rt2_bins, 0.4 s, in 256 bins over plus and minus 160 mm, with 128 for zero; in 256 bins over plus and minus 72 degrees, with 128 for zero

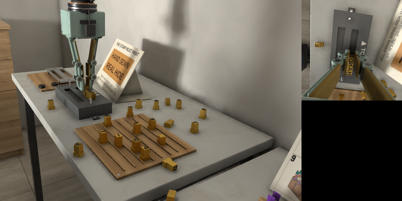R 788 346 71, 0 0 -100, 100 0 0, 15. Camera 450 -512 369, 55 75 -36, 82 -57 6

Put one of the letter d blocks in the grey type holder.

0 128 127 120 128 128 128 255
